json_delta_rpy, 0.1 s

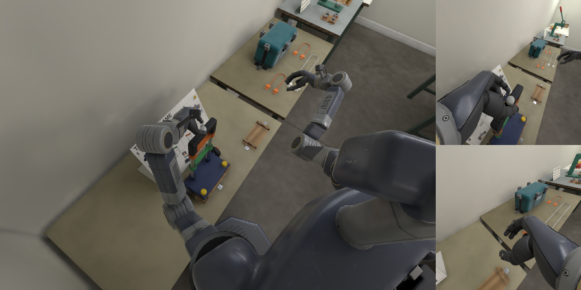R 561 -500 308, 37 52 -77, 82 -58 0, 34, tips 15 22 125, 24 71 125, 6 72 125, -10 40 66, -22 39 60. L 463 43 433, -18 -62 -77, -97 26 1, 20, tips 15 -22 124, 15 -71 125, 6 -44 74, -10 -41 66, -22 -40 59. Base. Camera 123 251 1016, 38 -33 -87, -51 -86 10

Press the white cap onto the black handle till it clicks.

{"left": {"position": {"x": -7.0, "y": 2.7, "z": 0.5}, "little": {"little_x": 0.8, "little_y": 1.0, "little_z": 1.6}}}
